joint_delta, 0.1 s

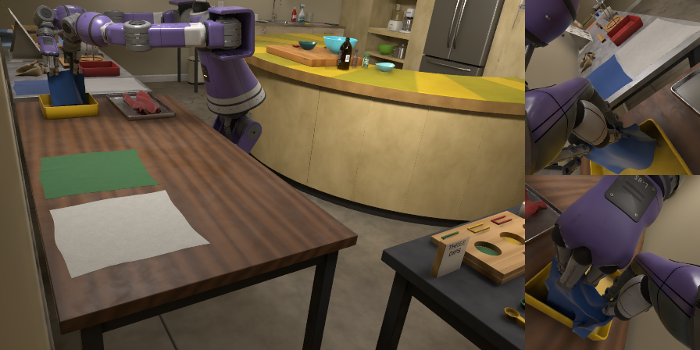R joints 102 42 -75 55 113 -82 -79, 589 -249 1022, 7 -3 -100, 3 100 -3, 0, tips 16 35 125, 25 48 125, 6 50 125, -10 43 56. L joints 106 -12 -84 50 100 -58 -37, 509 -246 1027, 6 -3 -100, 3 100 -3, 0, tips 12 -35 124, 23 -48 125, 6 -50 126, -10 -43 56. Torso joints 470. Base. Camera 819 1606 1409, -52 -75 -41, -84 54 8

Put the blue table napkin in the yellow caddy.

R493498492524479520517501t500515495i497493497m500495497r500500500 L476534502544490531499500t504487496i499503499m500506497r500500500 B500500500
